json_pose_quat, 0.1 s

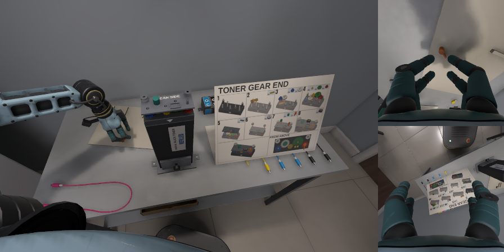R 362 -249 496, 0 0 -100, 0 100 0, 112, tips 19 -66 131, 19 66 131, -19 66 131, -19 -66 131. L 419 369 55, 6 -13 -99, 87 50 -1, 23, tips 18 20 131, 19 -20 131, -19 -20 131, -19 20 131. Base. Camera 125 19 595, 59 15 -79, 25 -97 0
{"right": {"position": [0.362, -0.249, 0.496], "rotation": [0.000, 0.000, -1.000, 0.000], "gripper": 0.112, "thumb": [0.019, -0.066, 0.131], "index": [0.019, 0.066, 0.131], "middle": [-0.019, 0.066, 0.131], "ring": [-0.019, -0.066, 0.131]}, "left": {"position": [0.419, 0.369, 0.055], "rotation": [0.059, 0.499, 0.863, -0.040], "gripper": 0.023, "thumb": [0.018, 0.020, 0.131], "index": [0.019, -0.020, 0.131], "middle": [-0.019, -0.020, 0.131], "ring": [-0.019, 0.020, 0.131]}, "base": [0.000, 0.000, 0.000]}

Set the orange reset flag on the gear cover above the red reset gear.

{"left": {"position": [0.419, 0.369, 0.054], "rotation": [0.061, 0.499, 0.863, -0.038], "index": [0.019, -0.020, 0.132], "middle": [-0.019, -0.021, 0.131], "ring": [-0.019, 0.021, 0.131]}}
